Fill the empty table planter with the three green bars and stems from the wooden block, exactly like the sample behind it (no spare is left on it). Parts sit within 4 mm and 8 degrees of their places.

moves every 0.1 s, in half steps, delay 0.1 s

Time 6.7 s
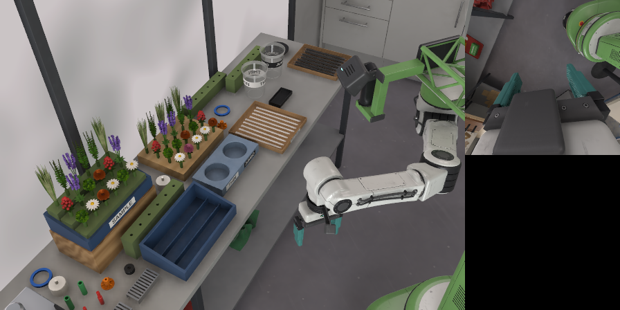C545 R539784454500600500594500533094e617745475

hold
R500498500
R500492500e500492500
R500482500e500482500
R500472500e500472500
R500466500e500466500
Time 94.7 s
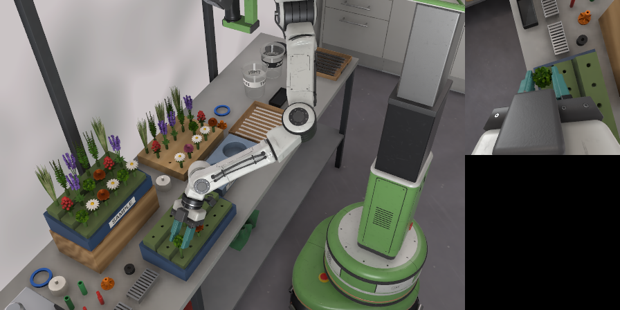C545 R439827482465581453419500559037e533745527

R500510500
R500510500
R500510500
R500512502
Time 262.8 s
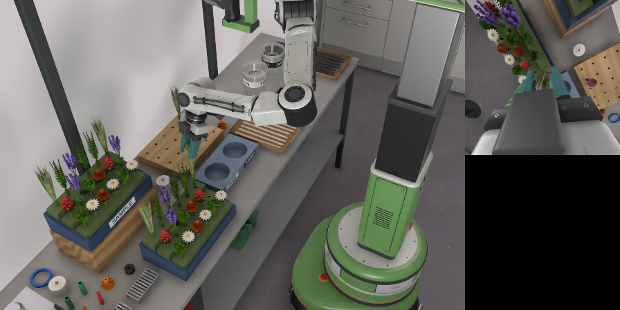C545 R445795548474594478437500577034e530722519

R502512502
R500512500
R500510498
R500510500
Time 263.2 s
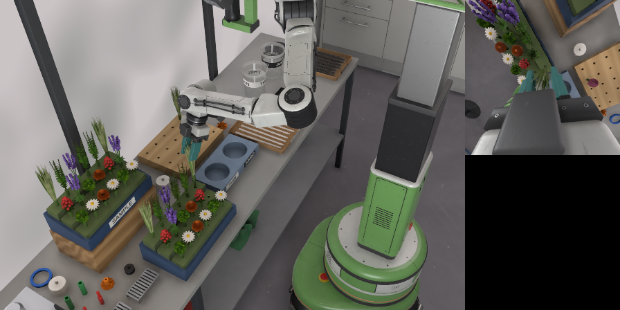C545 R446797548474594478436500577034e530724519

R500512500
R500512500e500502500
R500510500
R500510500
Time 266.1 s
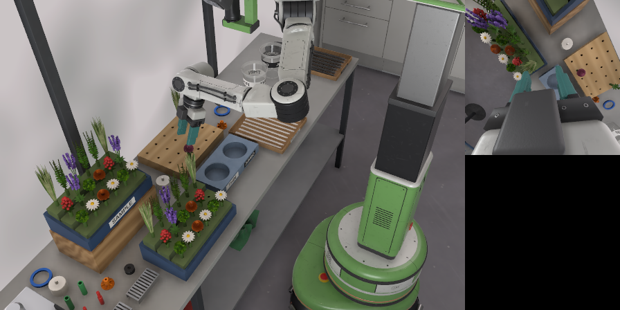C545 R443786561473595484446499584052e523718518

R488522614500530502500
R488524612498528502500e417528531
R490524610498528500500e412524538
R488524612500528500500e414526541
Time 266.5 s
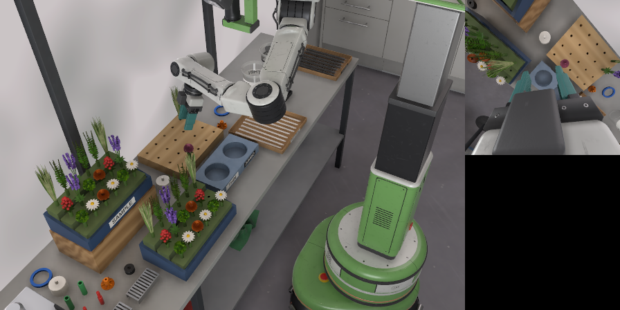C545 R441790584470595489465500594052e507723523

R488524612500528502500e417530549
R490524612500528502500e419528553
R490524610500528500500e420526561
R490524610500528500500e423526567
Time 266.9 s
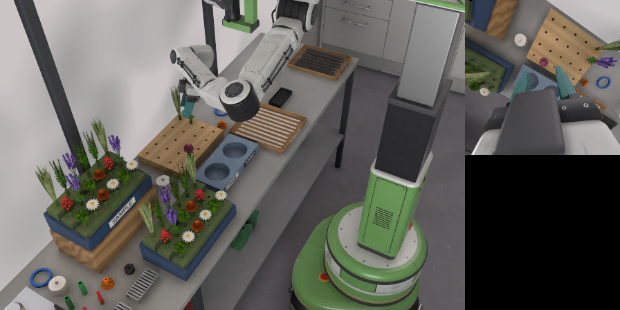C545 R439795607468594495485500599052e489728534

R490522612500530502500e427526570
R490522612500530502500e432524576
R490522612500528502500e436522579
R490522610502528502500e442518581
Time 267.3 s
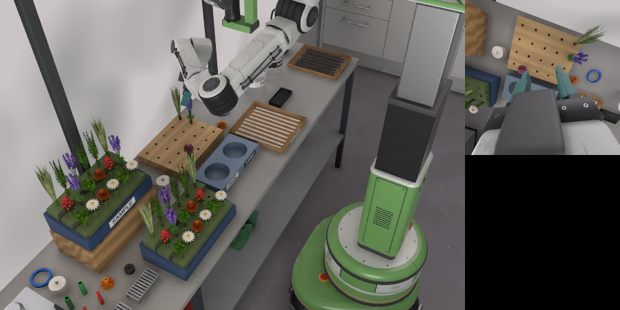C545 R436800630467594502506500600052e473734549

R489522604502526502500
R491516583500522500500
R496512561500516500500
R497504532
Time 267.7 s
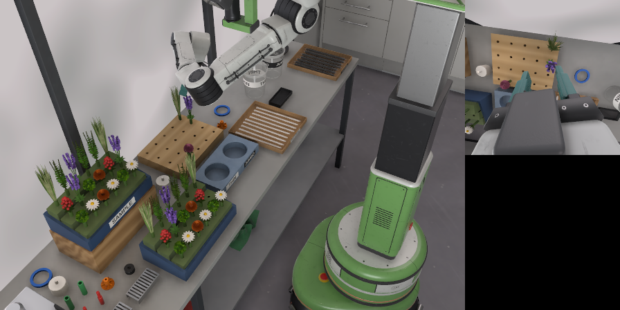C545 R435804649467594507522500598052e462737565

hold
hold
hold
R502500500500502500500
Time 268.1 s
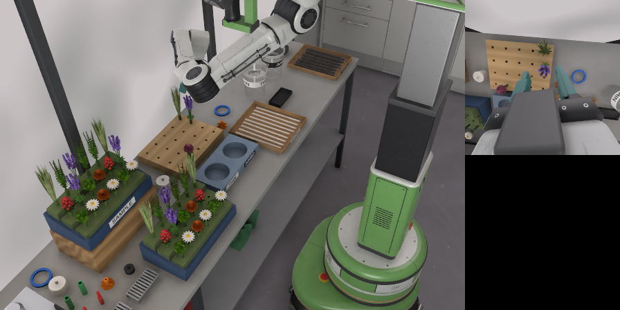C545 R434805655467594509527500596052e461738568

R502504500
R500520500
R500540500
R500560500e511526507
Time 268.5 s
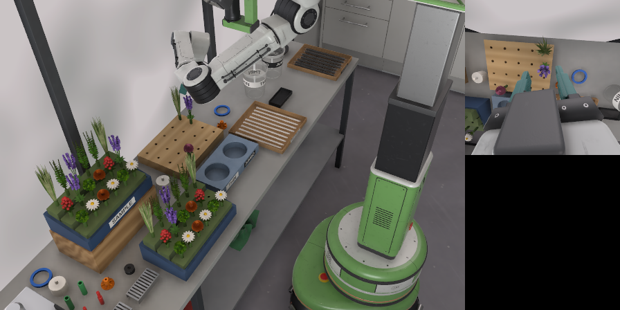C545 R434808655467594509528500596052e461739568

R500568500e511530509
R500564500e511530509
R502556500500500500497e511528509
R500544500e509520507
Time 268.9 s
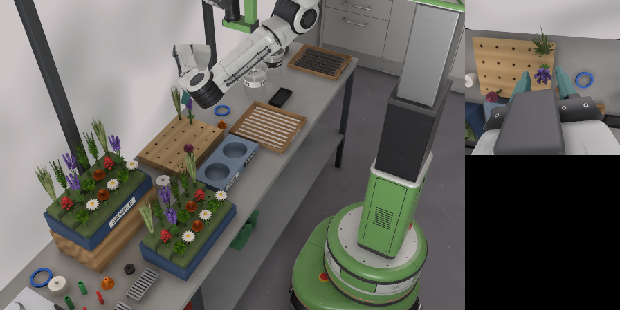C545 R434820655468594509528500596052e463745570

R500534500e507516505
R500518500e504508504
R502506500
R500498500500500502497
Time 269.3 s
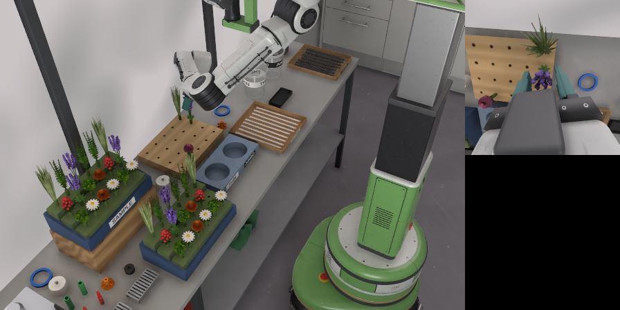C545 R434828655468594509528500596049e465748571

hold
R500498500500500500497
hold
R500500500500500500497
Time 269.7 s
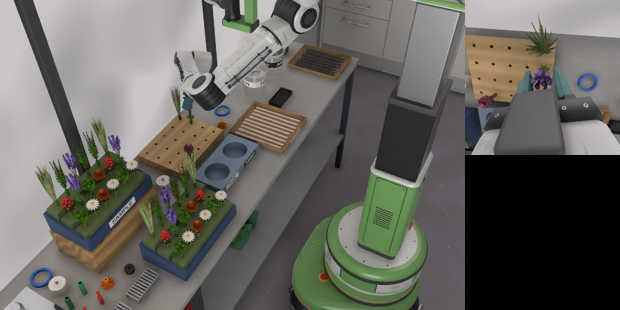C545 R434828655467594509528500596043e465748571

hold
R500500500500500500497
hold
R500498500500500500497
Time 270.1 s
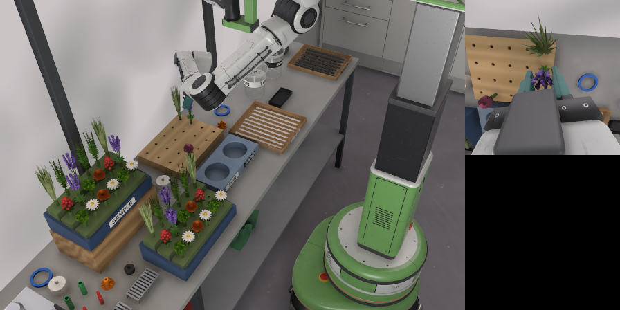C545 R434828655467594509528500596038e465748571

hold
hold
R500500500500500500497
hold
hold
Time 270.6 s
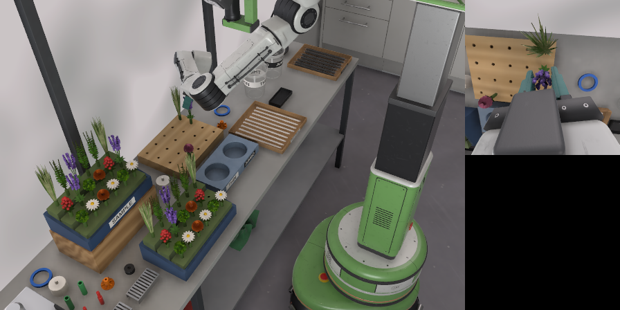C545 R434828655467594509528500596035e465748571

R502500500500500500497
hold
hold
R500472500
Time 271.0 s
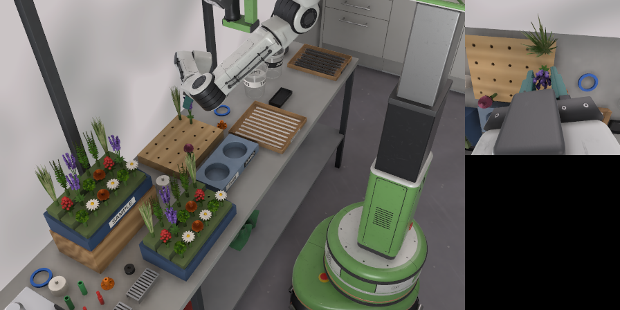C545 R434828655467594509528500596033e465748571

R500444500500500500497
R500416496e482458486
R501404490e482448480
R501402468
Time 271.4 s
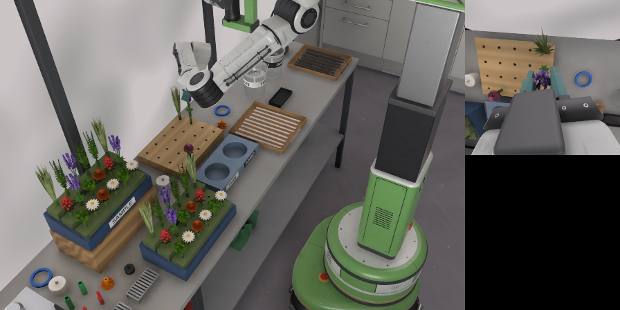C545 R434815655467594509528500596031e463744569

R502412443
R503432417500502500500
R508448403e548450408
R511456394500502500500e562450405
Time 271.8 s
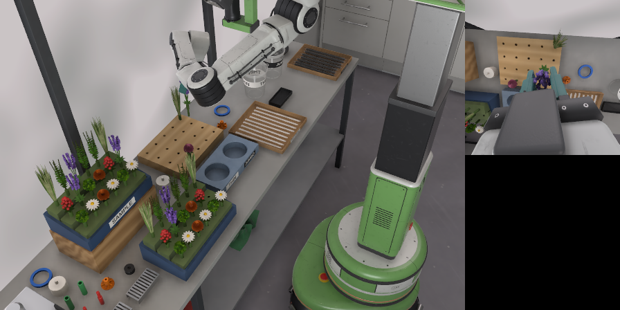C545 R435799641467594510528500596031e466733557

R517456396e573450408
R523458395500502498500e581450413
R527458397e590446416
R531458398500502500500
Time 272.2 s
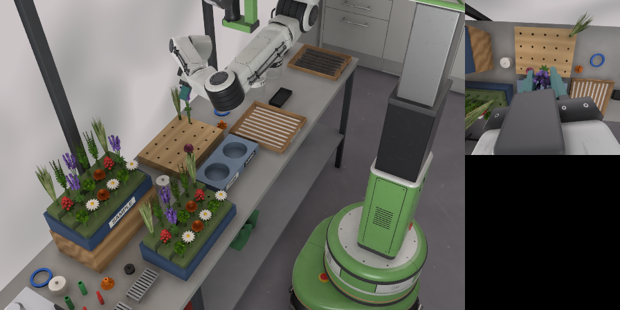C545 R438790620467594510530500596031e480723538

R534456400500504500500
R534458400
R534456400
R534454400500502500500
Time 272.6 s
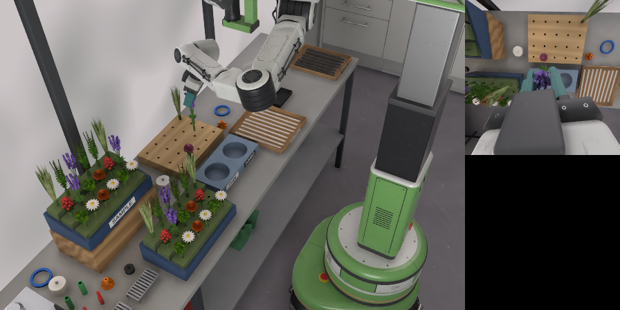C545 R445781599467594511531500595031e502712523

R534454400
R532454400500502500500e619448483
R528452400500502500500
R523454397
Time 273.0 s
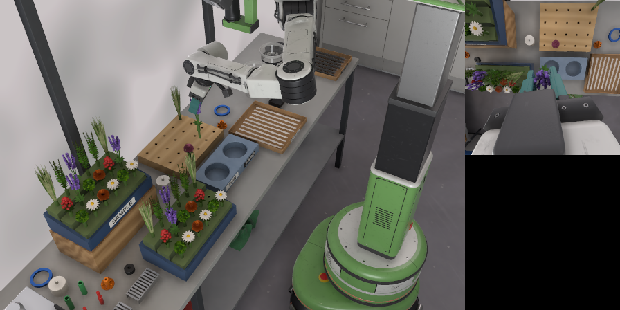C545 R452771578467594512533500595031e528701517

R519460395500502500500
R513470392498504500500
R509482392e561500508
R504516409500502500500e535516506
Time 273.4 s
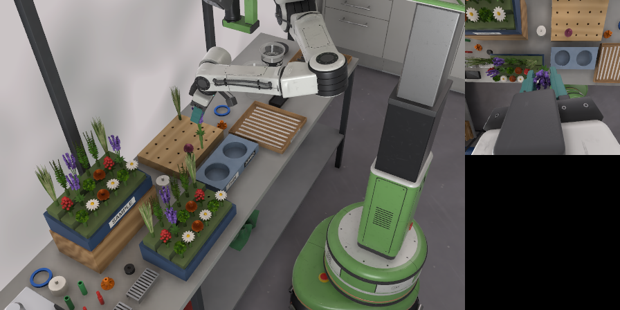C545 R455763556468594512534500594031e548697517

R503552433
R500580466
R499586488
R500594500e490554501
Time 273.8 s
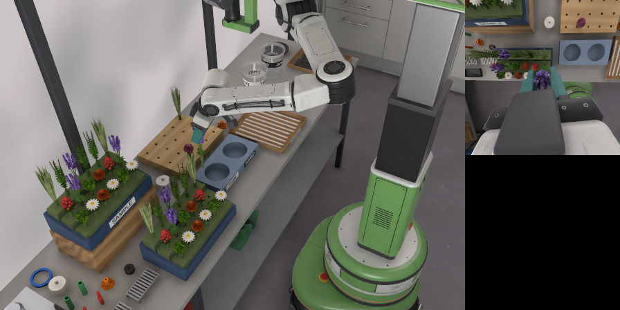C545 R456772544468594513535500594031e554703518

R500594500e488552503
R502592500e490554505
R502590500e490550505
R500576502e490542505
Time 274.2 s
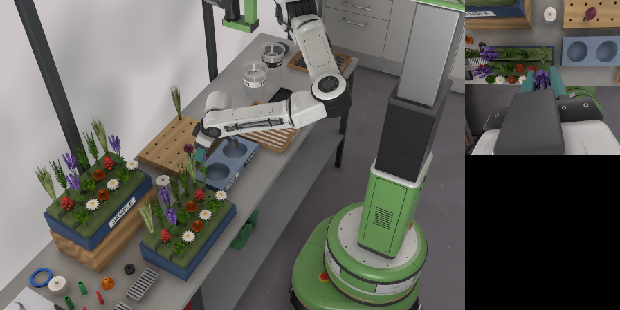C545 R456792544468594512535500594031e552715518

R500554502e493536507
R500528500
R500510500
hold
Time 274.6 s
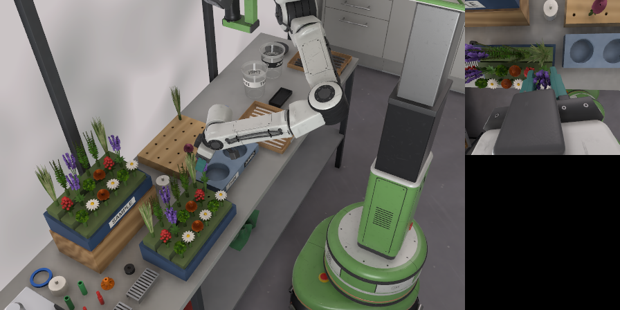C545 R456804544468594512535500594031e551722520

hold
R502498500
R504502500
R508504497
R510506497
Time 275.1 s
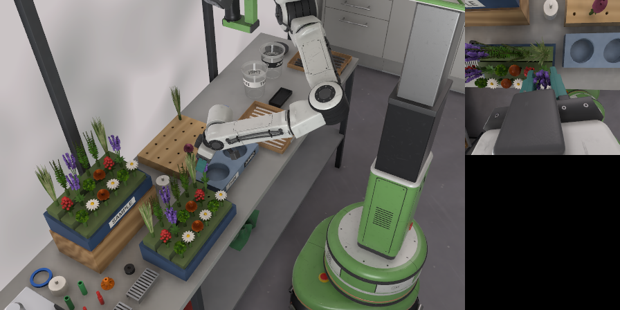C545 R456804544468594512535500594031e551723520

R510506497
R506510499
R502510500
R500512500
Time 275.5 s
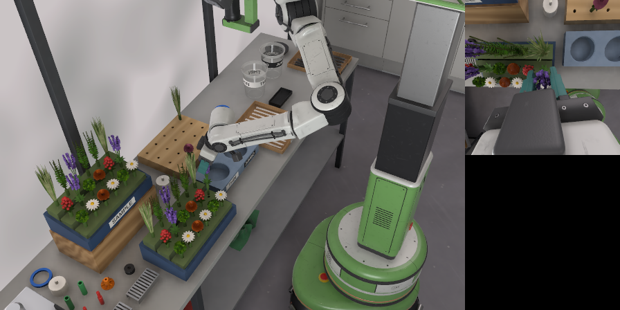C545 R458806543468594512535500594031e553723520

R500512500
R500512500
R500510500
R500510500
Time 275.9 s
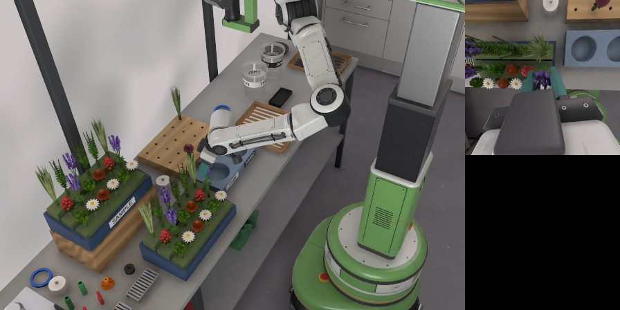C545 R458809543468594512535500594031e553725521

R500512500
R500512500
R500510500502500498500
R500510498
